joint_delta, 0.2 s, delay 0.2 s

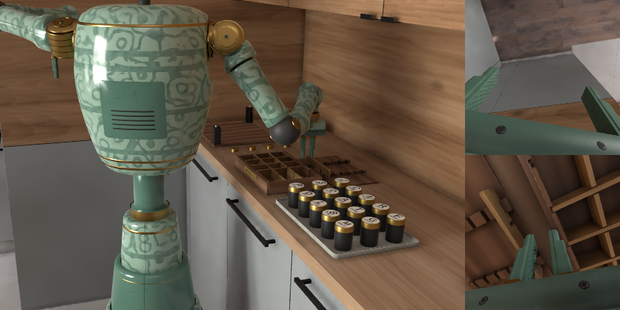R joints -16 32 30 109 86 -133 25, 246 -506 75, -1 0 -100, -17 99 0, 18. L joints 114 65 -115 103 130 -102 67, 425 369 303, 0 0 -100, 0 100 0, 110. Torso joints 525. Base. Camera -1687 -367 674, 95 6 -30, 7 -100 1

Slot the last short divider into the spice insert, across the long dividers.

R535522494439480526340500 L499501500501499501500500 B500500500
